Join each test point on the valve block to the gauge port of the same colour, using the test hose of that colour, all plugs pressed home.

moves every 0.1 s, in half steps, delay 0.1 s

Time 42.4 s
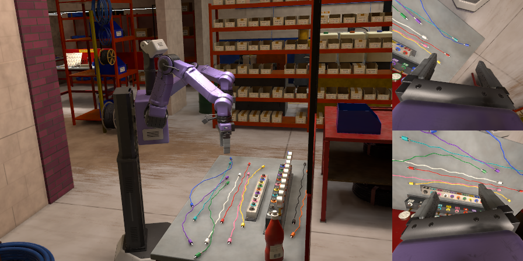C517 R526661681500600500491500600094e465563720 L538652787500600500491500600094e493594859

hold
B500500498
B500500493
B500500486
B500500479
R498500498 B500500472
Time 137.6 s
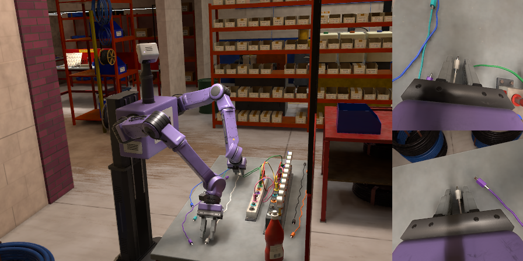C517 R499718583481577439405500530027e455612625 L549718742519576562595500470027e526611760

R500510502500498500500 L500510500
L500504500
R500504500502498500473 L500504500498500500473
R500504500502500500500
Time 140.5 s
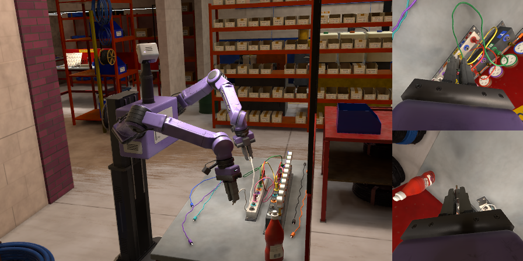C517 R530677588523596482444528578013e439602620 L557680700525597500594475524013e523593774

R577440519524526464500 L503460400457478489500
R582446523526526464500 L501466398457478489500e486494469
R586456528526526464500 L499472394459478489500e483498461
R588466532526526464500 L497480394459478489500e481502453
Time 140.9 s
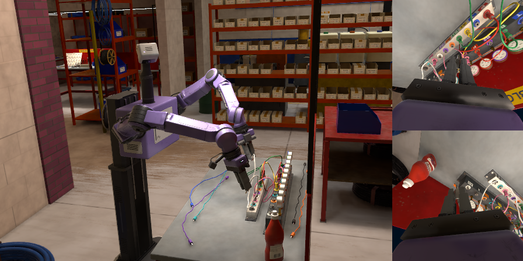C517 R541668591537592490459526588013e441603620 L558675685532593483589477540013e521592770

R591482536524526464500 L495488392459478489500e474502446
R587496540524526464500 L493494394457478489500e468502440
R577518541524526464500 L496510402457478487500e466506436
R561542540524526464500 L498532416457478487500e466512436
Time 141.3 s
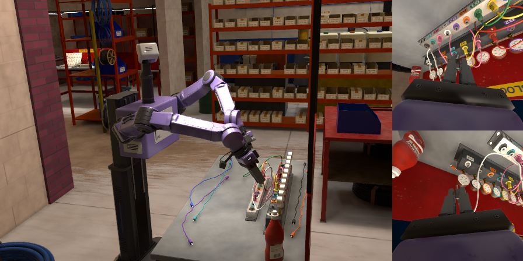C517 R556665598554584496478519596013e446605622 L557673667541585467581483556013e518592762

R542564533526526464500 L502556444459478487500e460510436
R526578524526526464500 L506576476459480489500e464512446
R513582515522524466500 L506586500463482490500e490524467
R507578512518520473500 L505586510469486492500e523546488
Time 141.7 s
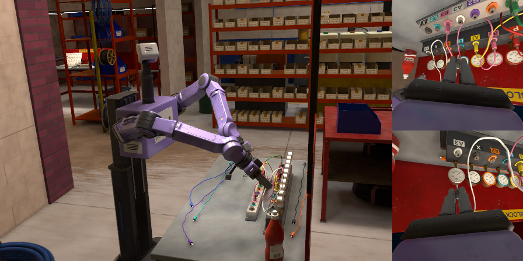C517 R564677603571571498498506600013e447610620 L558683658553571453571493570013e511595750

R503570508513514481500 L503578508478490493500e538556498
R502562504507508489500 L502566504486492497500
R500548500 L500552500
R498536500 L498536500
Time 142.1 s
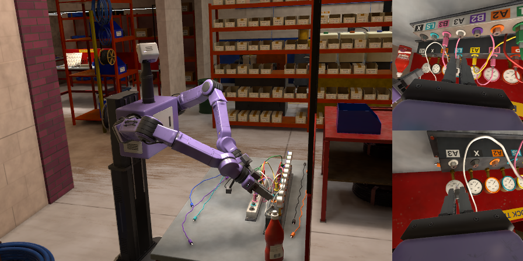C517 R564687604576565497504500600013e448614619 L559694659557565449568498573013e515602749

R498522500 L498524502
L500512502
R500504502
R500502502
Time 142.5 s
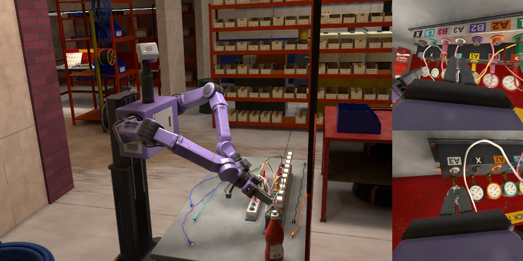C517 R564690604576564497504500600013e449617619 L558698659557565450567499574013e517606748

L500500500
hold
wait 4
R498510500 L498510502498500498500
R498520500502500498500 L498520502
